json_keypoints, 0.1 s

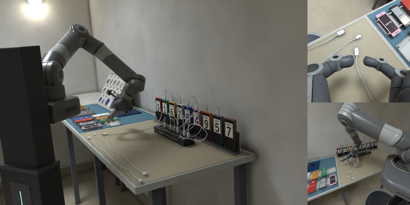R 499 14 94, -7 67 -74, 96 25 14, 18, tips 0 -22 157, 30 124 157, 0 20 160, -30 125 157. Base. Camera -991 -1081 537, 86 47 -19, 46 -88 -7
{"arm": {"points": [507.4, -66.6, 182.6, 480.8, 9.2, 91.4, 517.7, 18.7, 96.7], "thumb": [0.0, -21.9, 157.4], "index": [30.3, 124.5, 157.0], "middle": [0.0, 19.8, 159.9], "ring": [-30.3, 124.7, 157.0]}, "base": [0.0, 0.0, 0.000]}

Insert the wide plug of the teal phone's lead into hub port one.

{"arm": {"points": [524.8, -69.4, 159.5, 489.0, 2.6, 68.2, 524.8, 16.6, 73.6], "thumb": [0.0, -22.4, 157.6], "index": [30.3, 124.6, 157.4], "middle": [0.0, 19.6, 160.3], "ring": [-30.3, 125.0, 157.3]}}
